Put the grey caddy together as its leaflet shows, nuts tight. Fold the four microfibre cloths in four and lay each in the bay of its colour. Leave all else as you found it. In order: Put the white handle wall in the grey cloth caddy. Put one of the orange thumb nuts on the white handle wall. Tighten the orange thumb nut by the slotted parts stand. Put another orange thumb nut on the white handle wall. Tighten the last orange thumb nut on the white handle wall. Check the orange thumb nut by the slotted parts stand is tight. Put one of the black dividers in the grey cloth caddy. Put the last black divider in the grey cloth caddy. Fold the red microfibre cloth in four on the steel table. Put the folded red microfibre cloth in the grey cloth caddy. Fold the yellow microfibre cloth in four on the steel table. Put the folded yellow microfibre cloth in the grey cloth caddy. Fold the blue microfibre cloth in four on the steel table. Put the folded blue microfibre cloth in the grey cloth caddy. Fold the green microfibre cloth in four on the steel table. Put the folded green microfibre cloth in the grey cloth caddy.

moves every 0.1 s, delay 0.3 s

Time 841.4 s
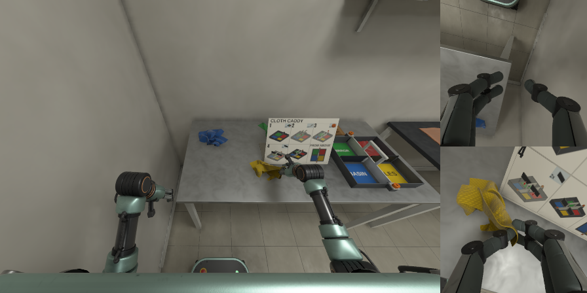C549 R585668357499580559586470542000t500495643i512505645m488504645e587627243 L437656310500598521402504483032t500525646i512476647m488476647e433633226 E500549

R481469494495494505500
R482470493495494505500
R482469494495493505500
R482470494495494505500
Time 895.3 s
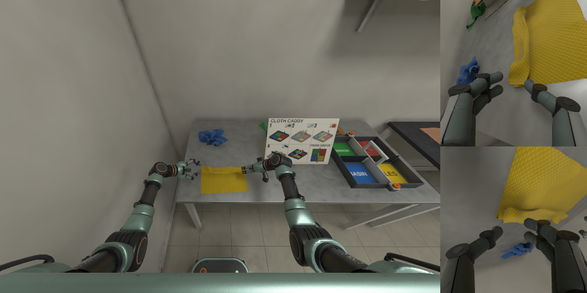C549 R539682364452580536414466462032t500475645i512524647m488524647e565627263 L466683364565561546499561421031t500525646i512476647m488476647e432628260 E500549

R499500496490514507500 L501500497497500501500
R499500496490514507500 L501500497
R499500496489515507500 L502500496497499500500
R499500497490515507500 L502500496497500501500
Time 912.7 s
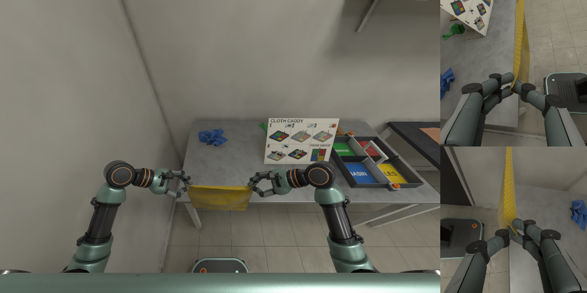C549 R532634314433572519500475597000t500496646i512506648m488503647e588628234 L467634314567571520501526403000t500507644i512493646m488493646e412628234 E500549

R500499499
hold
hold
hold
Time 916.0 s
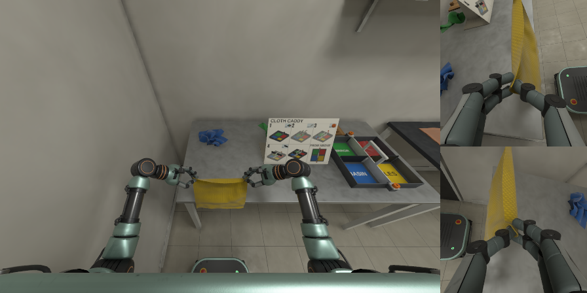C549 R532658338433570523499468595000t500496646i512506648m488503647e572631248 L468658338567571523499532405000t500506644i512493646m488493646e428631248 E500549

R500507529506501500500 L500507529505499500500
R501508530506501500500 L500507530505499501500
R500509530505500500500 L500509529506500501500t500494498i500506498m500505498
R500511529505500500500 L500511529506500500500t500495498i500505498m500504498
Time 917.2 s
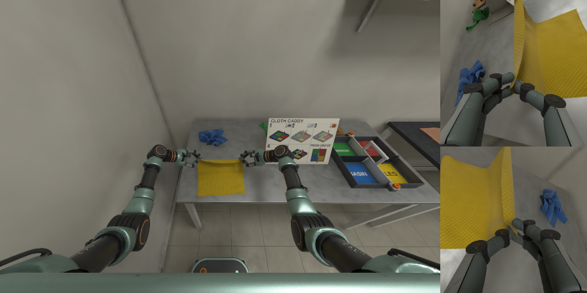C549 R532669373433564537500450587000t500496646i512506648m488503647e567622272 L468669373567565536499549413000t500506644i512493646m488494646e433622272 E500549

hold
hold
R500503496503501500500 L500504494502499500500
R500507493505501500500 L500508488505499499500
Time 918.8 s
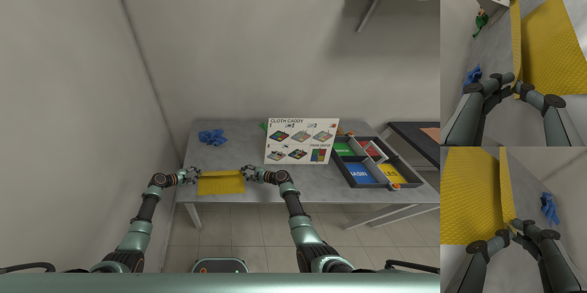C549 R533684357433552553500429570000t500496646i512505648m488503647e568631248 L469684353567552553501571430000t500506644i512493646m488493646e432632244 E500549

R500515477509500500500 L500515477509500500500
R500514477509500500500 L500514477508500500500
R500511480507500500500 L500511480507500500500
R499508485506500500500 L501507486506500500500
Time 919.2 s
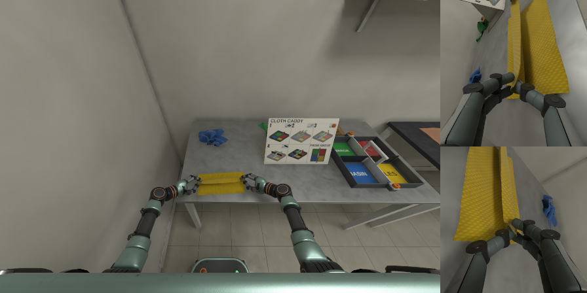C549 R533690349433546559500421561000t500496646i512505648m488503647e568632240 L469690345567545559500579439000t500506644i512493646m488493646e433633236 E500549

R499505492 L500505491
hold
hold
R500499499
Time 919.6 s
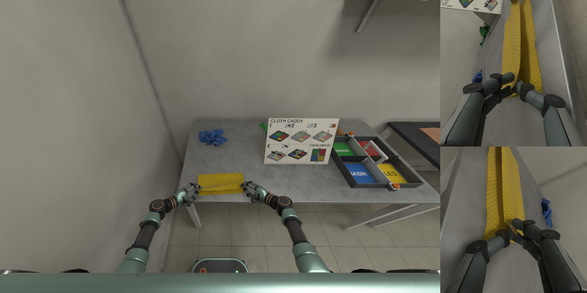C549 R533695342433540563500415553000t500496646i512505648m488503647e568633236 L469695338567540563500585447000t500506644i512493646m488493646e433633232 E500549

hold
hold
R500498498
L500498499
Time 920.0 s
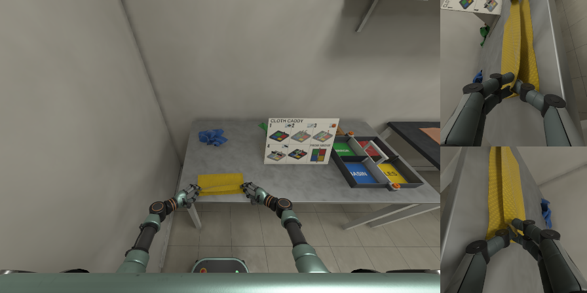C549 R533695342433540563500415553000t500496646i512505648m488503647e568633235 L469695338567540563500585447000t500506644i512493646m488493646e433633231 E500549

hold
hold
hold
R501499496 L500499496
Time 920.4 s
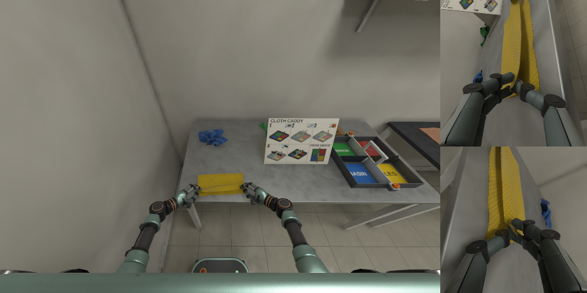C549 R533695341433540563500415553000t500496646i512505648m488503647e568633235 L469695338567540563500585447000t500506644i512493646m488493646e433633231 E500549

R500499493 L500499493
R500499493 L500499493
hold
hold
hold
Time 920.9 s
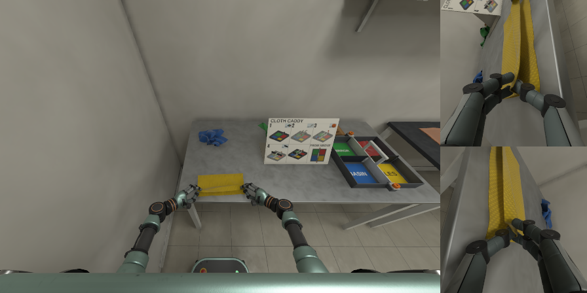C549 R533695340433540563500415553000t500496646i512505648m488503647e568633233 L469695336567540563500585447000t500506644i512493646m488493646e433633229 E500549

hold
hold
R500498499499500500500t500517491m500487493 L500499499499500500500
R500498498498500500500t500512494i500489494m500491495 L500498499t500499499i500502499m500502499
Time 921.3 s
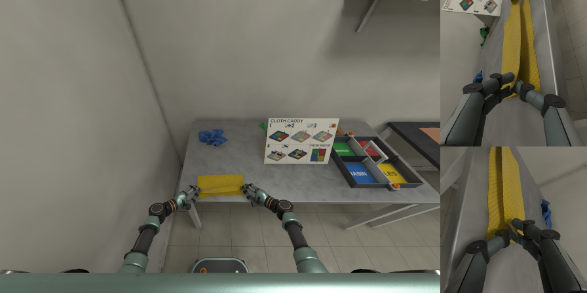C549 R533695340433540563500415553000t500496646i512505648m488503647e568633233 L469695336567540563500585447000t500506644i512493646m488493646e433633229 E500549

R500498498498500500500t500497498i500501497m500503498 L500497499498500500500t500505501i500496500m500496500
R500497498498500500500t500497499i500501498m500502499 L500497498498500500500t500507501i500495500m500495500
R500497499498500500500t500487500i500510499m500511500 L500497498498500499500t500511501i500490501m500490501
R500497499498500501500t500485500i500511499m500513500 L500498498498501499500t500508501i500493501m500493501
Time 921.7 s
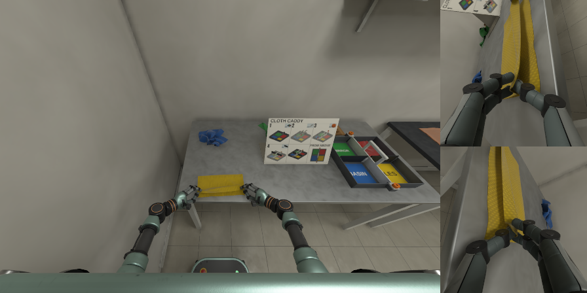C549 R533695339433541562500416555000t500496646i512505648m488504647e568633233 L469694336567540563500584446000t500507644i512493646m488493646e433633229 E500549

R500498499t500488501i500510500 Lt500504500
R500498499499500500500t500496500i500504500m500505500 L500499499499500500500t500501500
R500499499t500501500m500500501 L500499499
Rt500502500
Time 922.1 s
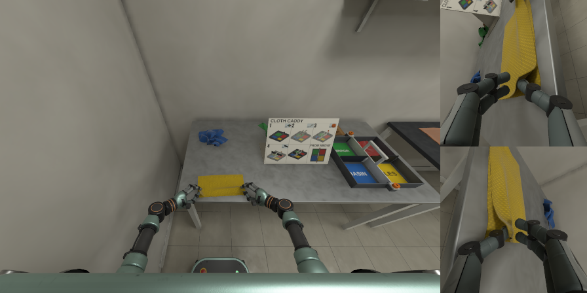C549 R533694339433542561500418557009t500486645i512512646m488512646e569633233 L469694335567542561501582443014t500516645i512486647m488485647e432633229 E500549

Rt500499500i500501500m500501500 Lt500501500i500498500m500499500
R505498497498500500500t500499500m500501500 L494498497498500501500t500502500m500498500
R512497494495500500500 L487497493495500501500
R516494492492500500500 L484493492492500501500
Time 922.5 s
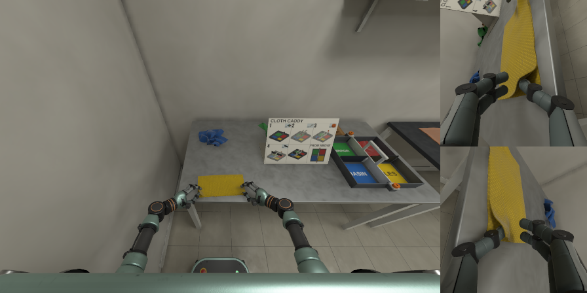C549 R533694339433543561500418558017t500482645i512517646m488517647e569633233 L469694335567542561501582442016t500517645i512484647m488484647e432633229 E500549

R515489492490501499500 L485489492490499501500
R511484494489501499500 L489484495489499501500
R507482497489501499500 L493482497489499501500
R504483500491501499500 L495482499490499501500
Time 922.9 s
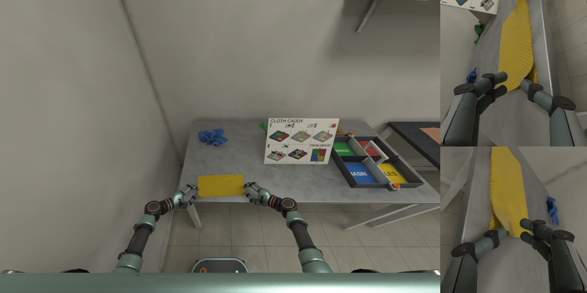C549 R538692337433548557500423564019t500481645i512518646m488518647e573632230 L464692333567548557500577436019t500519645i512483647m488482647e428632226 E500549

R503487500493501499500 L497486500493499501500
R502491499495501499500 L498491500496499501500
R501495499
hold
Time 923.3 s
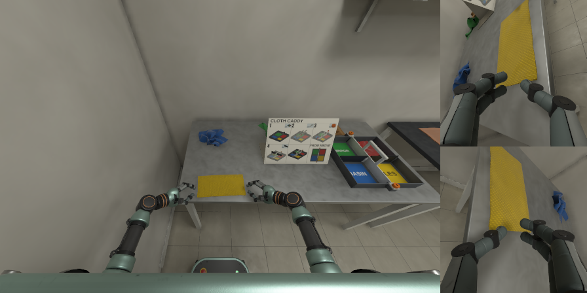C549 R541686336435557551500433574019t500481645i512518646m488518647e576631230 L461686332565557551500567425019t500519645i512482647m488482647e425631226 E500549

hold
hold
hold
hold
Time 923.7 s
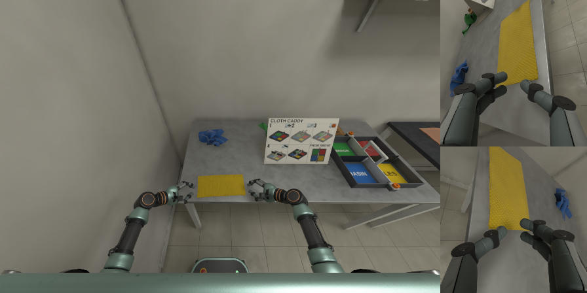C549 R541685336436559550500436577019t500481645i512518646m488518647e577631230 L461684332564559550500565424019t500519645i512482647m488482647e424631226 E500549

R499499500
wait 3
R495500501498500500500t500494500i500506500m500506500 L505500505498500499500t500506500i500494500m500494500
R489501503496500499500 L509501512495500499500
R484502505494500499500 L513502520493501499500
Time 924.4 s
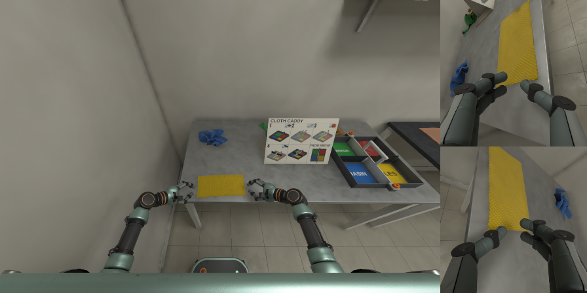C549 R541685336436559550500436577019t500481645i512518646m488518647e577631230 L461684332564559550500565424019t500519645i512482647m488482647e424631226 E500549

R482503506492501499500 L515503523492501499500
R479502507491501499500 L517503525492501499500
R479502507491501498500 L516503524492501499500
R479502506492501498500 L516502523492501499500
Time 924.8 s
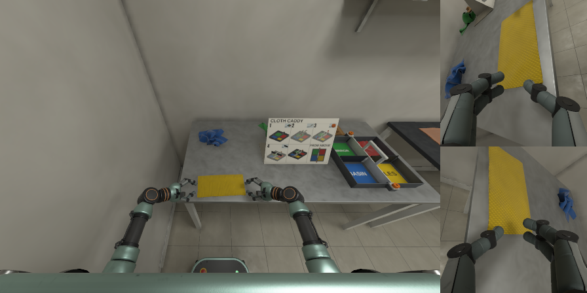C549 R537686337437562547500439580030t500476645i512523646m488523647e573632233 L464685337565561546500560420030t500524645i512477647m488477647e428632232 E500549

R479502506492501499500 L516502523491501498500
R480502506491500499500 L516503524491500498500
R480502507491500498500 L516503524492500499500
R480502507491501498500 L517503524492501499500
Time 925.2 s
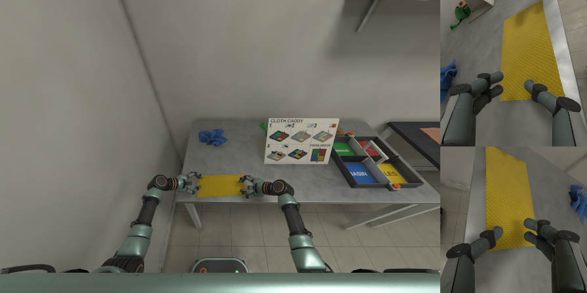C549 R528687340439569539500451587031t500475645i512523646m488524647e562633240 L472687348567564537500549413031t500525645i512477647m488476647e435631251 E500549

R481504506492501499500 L516503523492501499500
R487510503495501499500 L512509517494501499500
R494517501498500499500 L507515510496500500500
R498517499 L504517503
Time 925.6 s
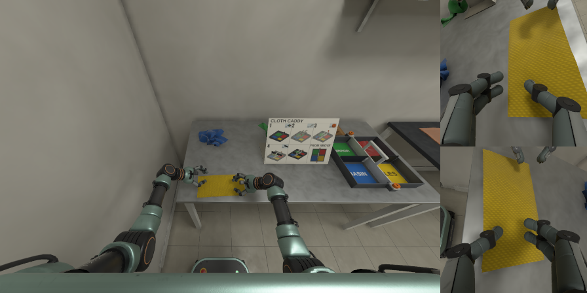C549 R519689343440574530500462593031t500475645i512524646m488524647e555632248 L479689358569567528500538408031t500525645i512477647m488476647e439625267 E500549

R500513499500500500500 L502514500
R501507498 L500509498
hold
hold
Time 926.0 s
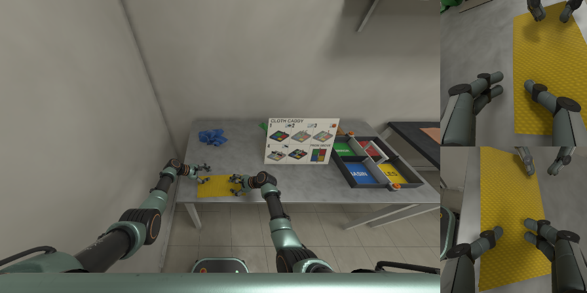C549 R517695344441576528500466594031t500475645i512524646m488524647e553631250 L482694362570567524500533406031t500525645i512477647m488476647e441621275 E500549

hold
R501501503t500499500 L498500497
R503501506 L497500495501501500500t500502501
R504501508t500498501 L496500492
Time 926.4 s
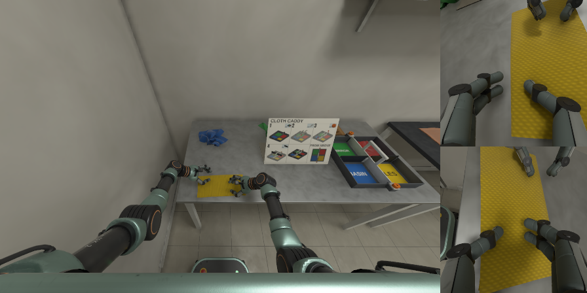C549 R517696344441576528500466594031t500476645i512524646m488524647e554631251 L482697362570568524500534406031t500524645i512477647m488476647e441620277 E500549

R504500509 L496499490
R504500510t500497501 L497500488
R503501510t500497501 L498500488
R503501510 L498500488t500503501
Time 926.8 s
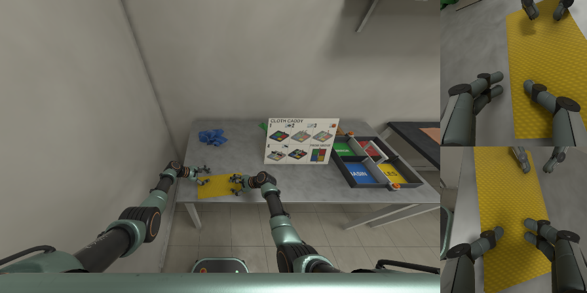C549 R518697346441576528500466594030t500476645i512524646m488524647e554630253 L481697361570567524500534406030t500524645i512477647m488476647e440621276 E500549

R503501510 L498500488t500503501
R502501510 L499500489t500503500
R501501510 L500500488
R500501510t500497501 L501500488t500503500
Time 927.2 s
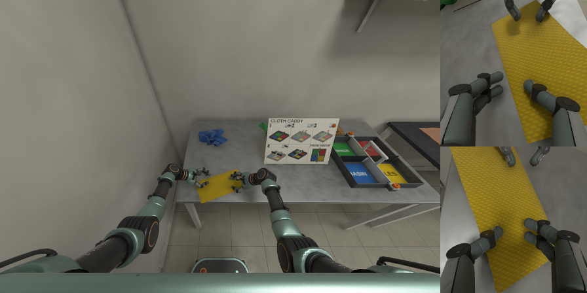C549 R519697351441576528500466594031t500475645i512524646m488524647e556629259 L479697356570567524500534406031t500524646i512477647m488476647e439625268 E500549

R500501511 L502500488
R500501511 L502500489
R499501510 L503500489
R498501510 L504500489
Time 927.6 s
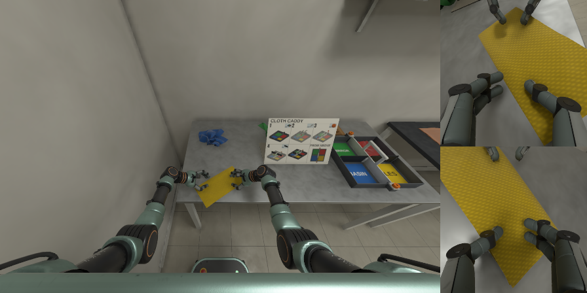C549 R519697355441576528500466594031t500475645i512524646m488524647e556627264 L479697352570567524500534406032t500525645i512477647m488476647e439627263 E500549

R497501510 L505500489
R497501510 L505500489
R496501510 L505500489
R496501510 L506500490
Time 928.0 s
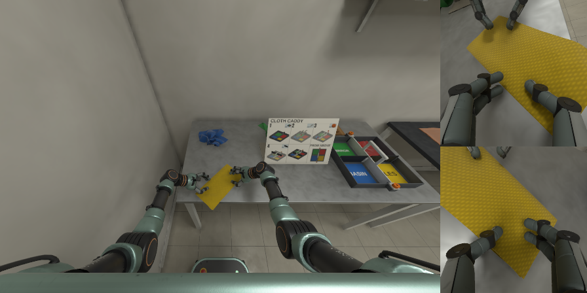C549 R519696359441576528500466594032t500475646i512524646m488524647e556625268 L480697348570567524500534406032t500525645i512477647m488476647e440629260 E500549

R495501509 L507500491
R494501508 L508500491
R494501508 L508500491t500502501
R493501508 L508500492
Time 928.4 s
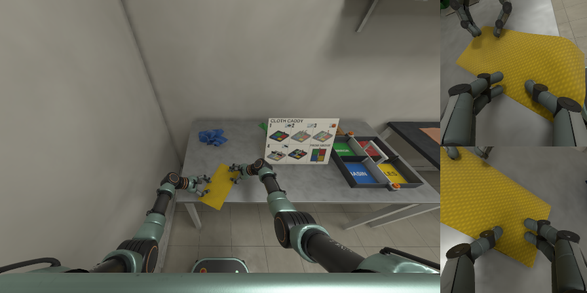C549 R517696364441576527500466594032t500475646i512524646m488524647e555621275 L483697344570567524500534406032t500525645i512477647m488476647e442630254 E500549

R493501509 L508500492
R492501508 L509500493t500502501
R492501507 L509500494
R493501504 L508500495
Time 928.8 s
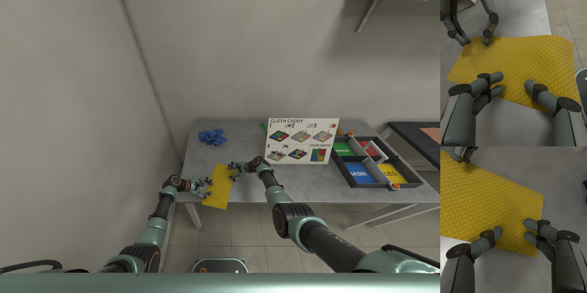C549 R514696368441576528500466594032t500475646i512524646m488524647e553617281 L486697341570567524500534406032t500525645i512477647m488476647e444631251 E500549

R495501502t500498501 L506500496
R497501500
hold
hold
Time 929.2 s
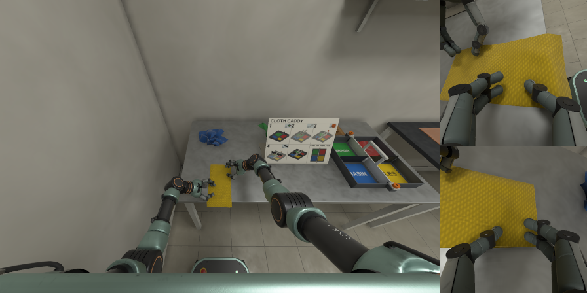C549 R512696371441576528500466594032t500475646i512524646m488524647e552613286 L489697339570567524500534406031t500525646i512477647m488476647e446631249 E500549

R499501501 L501500502
R499501503 L501500504
R500501503
Rt500498500 Lt500502500
